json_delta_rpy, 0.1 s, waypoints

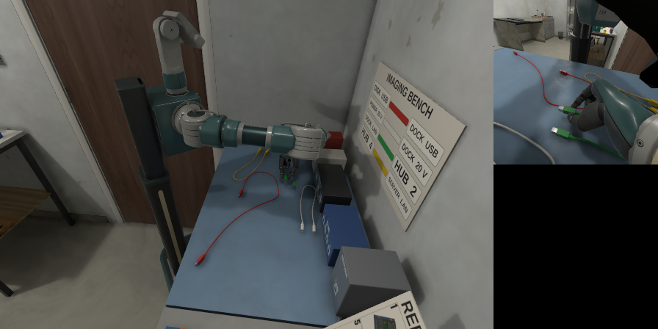R 389 -237 865, -42 -35 -84, -78 62 14, 2, tips 16 33 124, 16 56 125, 7 45 64, -10 42 57, -22 41 52. Base. Camera -135 -869 1509, 38 71 -59, 88 -48 -1

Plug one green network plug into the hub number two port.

{"arm": {"position": {"x": -6.0, "y": -3.9, "z": 16.2}, "rotation": {"roll": 0.1, "pitch": -0.2, "yaw": -0.5}, "grip": 0.00, "thumb": {"thumb_x": 2.0, "thumb_y": 8.5, "thumb_z": -2.0}, "index": {"index_x": 1.0, "index_y": -6.4, "index_z": -2.2}, "middle": {"middle_x": 0.0, "middle_y": 0.0, "middle_z": -0.6}, "ring": {"ring_x": -0.1, "ring_y": 0.3, "ring_z": -0.2}, "little": {"little_x": 0.0, "little_y": 0.0, "little_z": -1.0}}, "base": {"forward": -0.2, "left": -0.2, "turn_left": 0.0}}
